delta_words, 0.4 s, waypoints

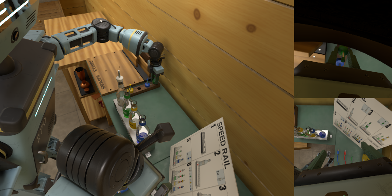R 4 391 147, 31 91 29, 69 0 -73, 110. L 52 677 788, 0 100 0, 45 0 -89, 30. Base. Camera 1578, 0 73 68, 100 -1 0

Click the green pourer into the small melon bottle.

R right 0 tipaway 0 L left 18 up 80 near 35 tipaway 0 close 30 B500500500
